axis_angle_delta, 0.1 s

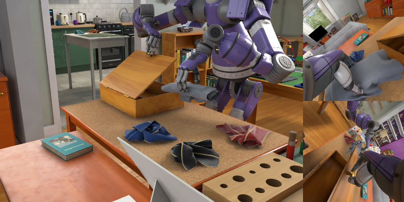R 387 -113 1029, 34 0 -94, 0 100 0, 8, tips 16 30 124, 17 62 125, 7 45 63, -10 43 55. L 443 231 938, 0 0 -100, -100 3 0, 60, tips 17 2 124, 21 -74 125, 4 -72 126, -13 -70 122. Base. Camera 1199 1093 1239, -54 -79 -30, -83 56 -1

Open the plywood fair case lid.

right position: 1.0 0.0 1.3; rotation: -0.10 -0.94 -0.33 0.2; gripper: 0.0; thumb: 0.4 2.8 -1.1; index: 0.4 -2.7 -1.2; middle: 0.0 0.0 0.0; ring: 0.0 -0.1 0.0
left position: 0.0 0.0 0.1; rotation: -0.19 0.98 0.05 0.1; gripper: 4.5; thumb: -0.1 -2.4 0.0; index: 0.0 1.2 -0.3; middle: 0.0 0.8 -0.2; ring: 0.0 0.3 -0.1
